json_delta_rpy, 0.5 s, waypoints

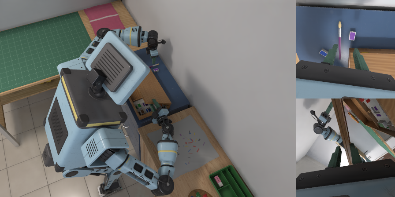R 427 -12 152, 1 100 0, -57 1 -82, 25. L 600 346 107, 3 -1 -100, -19 -98 0, 44. Base. Camera 31 -759 1445, 25 50 -83, 91 -42 1

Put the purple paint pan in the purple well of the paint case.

{"right": {"position": {"x": 0.2, "y": -0.2, "z": 0.2}}, "left": {"position": {"x": 17.8, "y": -25.5, "z": -47.7}, "rotation": {"roll": 0.3, "pitch": 2.1, "yaw": 6.3}}, "base": {"forward": -0.1, "left": 0.0, "turn_left": 0.0}}
